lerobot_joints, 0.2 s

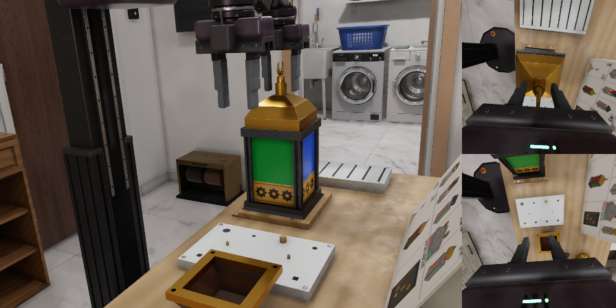R joints 108 46 -126 106 -64 6 -122, 461 -235 267, 0 0 -100, 100 -1 0, 40. L joints 99 13 -116 98 -65 5 84, 434 18 253, 0 0 -100, 100 0 0, 49. Torso joints 945. Base. Camera 758 -798 376, -47 83 -29, 88 47 -6
{"right_j1.pos": 107.5, "right_j2.pos": 45.8, "right_j3.pos": -126.3, "right_j4.pos": 105.6, "right_j5.pos": -64.0, "right_j6.pos": 5.5, "right_j7.pos": -122.5, "right_grip.pos": 36, "left_j1.pos": 98.8, "left_j2.pos": 12.6, "left_j3.pos": -116.0, "left_j4.pos": 97.9, "left_j5.pos": -65.2, "left_j6.pos": 4.9, "left_j7.pos": 84.4, "left_grip.pos": 45, "t1.pos": 944.6, "forward.pos": 0.0, "left.pos": 0.0, "turn_left.pos": 0.0}

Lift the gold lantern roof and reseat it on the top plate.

{"right_j1.pos": 107.5, "right_j2.pos": 45.8, "right_j3.pos": -126.3, "right_j4.pos": 105.6, "right_j5.pos": -64.0, "right_j6.pos": 5.5, "right_j7.pos": -122.5, "right_grip.pos": 36, "left_j1.pos": 98.9, "left_j2.pos": 12.5, "left_j3.pos": -115.9, "left_j4.pos": 98.0, "left_j5.pos": -65.3, "left_j6.pos": 4.9, "left_j7.pos": 84.6, "left_grip.pos": 8, "t1.pos": 944.6, "forward.pos": 0.0, "left.pos": 0.0, "turn_left.pos": 0.0}
